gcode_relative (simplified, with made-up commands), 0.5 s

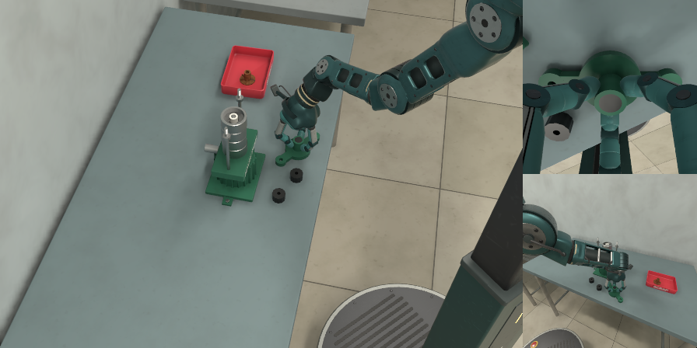R 496 51 35, 0 0 -100, -40 -92 0, 22, tips 0 -19 151, 17 10 151, -17 10 151. Base. Camera -369 773 1363, 50 -35 -79, -57 -82 0

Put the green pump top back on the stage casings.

G91 G1 X2.2 Y13.2 Z57.9 A0.0 B0.0 C5.6 S6.7
